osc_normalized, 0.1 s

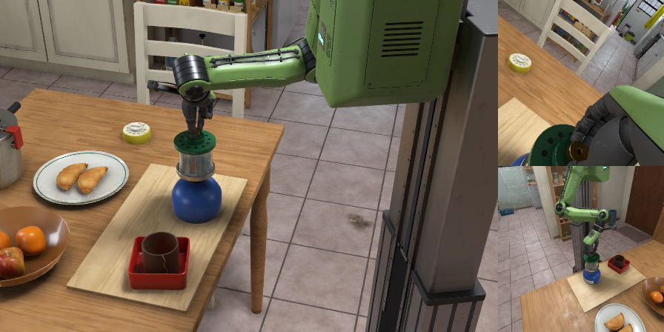R 308 -427 247, 4 0 -100, -30 -95 -1, 18, tips 15 31 124, 24 64 125, 6 64 124, -10 43 55. Base. Camera 395 953 1086, -13 -82 -56, -99 15 1

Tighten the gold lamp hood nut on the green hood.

[-0.001, 0.002, -0.005, -0.004, -0.016, -0.063, 0.93, -0.005, -0.035, 0.007, 0.001, 0.024, 0.006, 0.000, 0.008, 0.006, 0.000, 0.000, 0.000, 0.000, 0.000, 0.000]
